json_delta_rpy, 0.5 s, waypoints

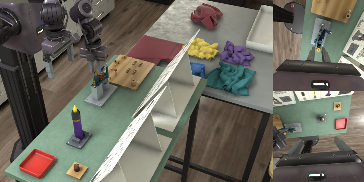R 442 -289 328, 0 0 -100, 0 -100 0, 110. L 439 -71 165, -1 1 -100, 98 18 0, 22. Base. Camera 1134 -1083 1047, -34 69 -63, 90 44 0

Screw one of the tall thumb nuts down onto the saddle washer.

{"right": {"position": {"x": 0.1, "y": 0.1, "z": -0.1}}, "left": {"position": {"x": 0.0, "y": -0.1, "z": 0.2}, "rotation": {"roll": -0.1, "pitch": -0.4, "yaw": 59.0}}, "base": {"forward": 0.0, "left": 0.1, "turn_left": 0.0}}
